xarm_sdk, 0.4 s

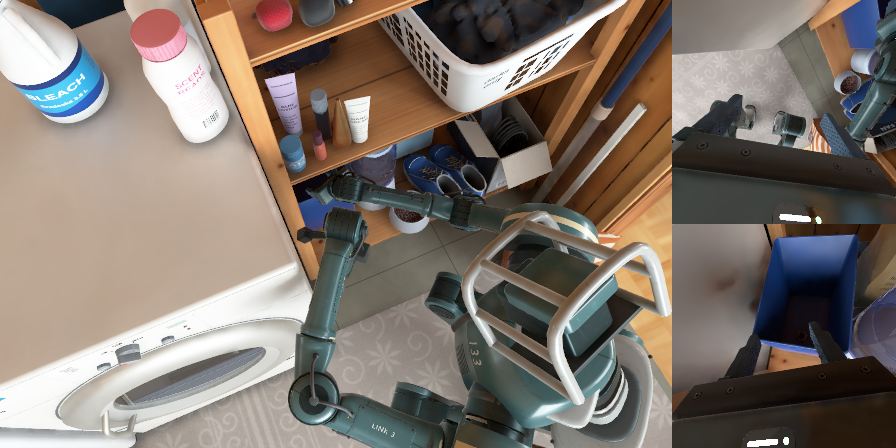R 632 -330 422, 63 -27 -73, -42 -91 -3, 68. L 413 -56 697, 0 0 -100, 0 -100 0, 110. Camera 228 261 1778, 21 -33 -92, -92 -38 -7
right.set_servo_cartesian([631.9, -329.9, 421.9, -177.9, -42.8, -26.1])
right.set_gripper_position(527)
left.set_servo_cartesian([412.8, -55.6, 696.9, -180.0, 0.0, 0.0])
left.set_gripper_position(850)

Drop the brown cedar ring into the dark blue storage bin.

right.set_servo_cartesian([595.9, -299.0, 466.2, -177.5, -46.1, -23.0])
left.set_servo_cartesian([412.7, -55.6, 696.8, -180.0, 0.0, 0.0])
